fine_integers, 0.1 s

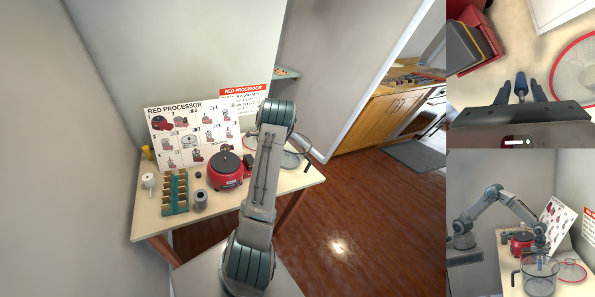R 474 -404 55, 1 -1 -100, 86 -50 1, 42. Base. Camera -3 110 684, 66 -36 -66, -48 -88 0
47385,-40374,5527,27157,15631,41,4155,0,0,0

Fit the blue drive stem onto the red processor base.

47396,-40402,5532,27190,15649,5,4155,2,0,0
